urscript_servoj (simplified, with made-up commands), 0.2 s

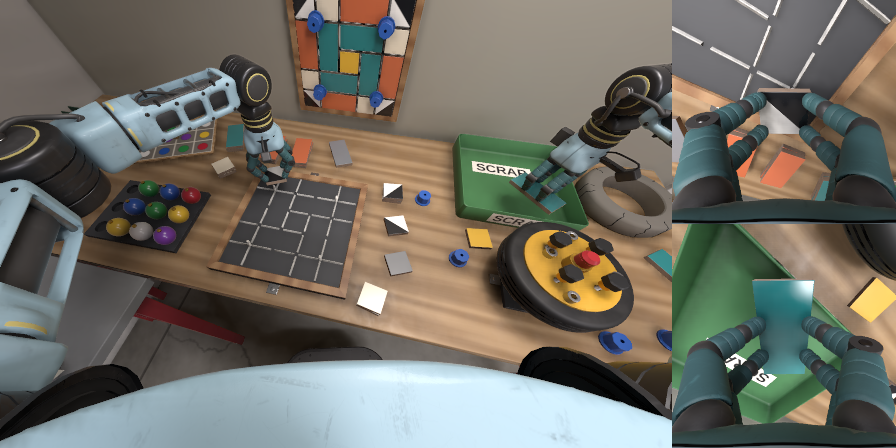R joints 94 77 -95 85 -89 89 71, 467 -487 107, 0 0 -100, -45 89 0, 32, tips 19 -24 130, 19 24 130, -19 24 131, -19 -24 131. L joints 88 26 -93 70 90 -86 -33, 568 138 81, 0 0 -100, -22 98 0, 32, tips 19 24 130, 19 -24 131, -19 -24 131, -19 24 130. Torso joints 693. Base. Head -2 58. Camera 123 -6 528, 53 -2 -85, -4 -100 0
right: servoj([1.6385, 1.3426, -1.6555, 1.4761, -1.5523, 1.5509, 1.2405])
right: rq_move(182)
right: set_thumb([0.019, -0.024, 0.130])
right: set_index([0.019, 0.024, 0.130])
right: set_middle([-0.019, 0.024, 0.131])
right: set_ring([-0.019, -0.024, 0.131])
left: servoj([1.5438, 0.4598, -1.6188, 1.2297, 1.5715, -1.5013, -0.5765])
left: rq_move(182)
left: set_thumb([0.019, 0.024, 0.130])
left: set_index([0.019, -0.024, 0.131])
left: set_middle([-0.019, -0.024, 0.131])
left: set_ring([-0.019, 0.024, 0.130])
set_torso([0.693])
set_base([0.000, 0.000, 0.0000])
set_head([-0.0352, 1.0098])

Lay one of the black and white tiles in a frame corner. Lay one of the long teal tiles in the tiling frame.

right: servoj([1.6383, 1.3418, -1.6540, 1.4939, -1.5500, 1.5518, 1.2504])
right: rq_move(216)
right: set_thumb([0.019, -0.005, 0.123])
right: set_index([0.019, -0.005, 0.118])
right: set_middle([-0.019, -0.005, 0.118])
right: set_ring([-0.019, 0.006, 0.118])
left: servoj([1.5449, 0.4791, -1.6202, 1.2658, 1.5690, -1.5027, -0.5684])
left: rq_move(216)
left: set_thumb([0.019, 0.005, 0.123])
left: set_index([0.019, 0.006, 0.118])
left: set_middle([-0.019, 0.006, 0.118])
left: set_ring([-0.019, -0.006, 0.117])
set_base([0.000, 0.000, 0.0001])
